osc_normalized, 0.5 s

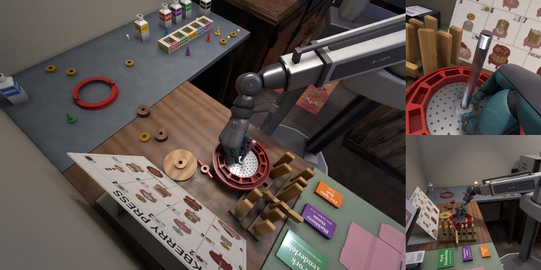R 448 -392 68, 12 40 -91, 94 -33 -2, 0, tips 16 35 120, 15 67 123, 7 32 76, -8 29 71, -18 29 63. Base. Camera 774 -471 641, -53 -9 -85, -33 94 10

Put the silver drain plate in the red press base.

[-0.056, -0.045, -0.003, 0.000, 0.000, 0.000, 1.00, 0.006, 0.011, 0.000, 0.000, 0.000, 0.000, 0.000, 0.000, 0.000, 0.000, 0.000, 0.000, 0.000, 0.000, 0.000, 0.000, -0.001, -0.001]
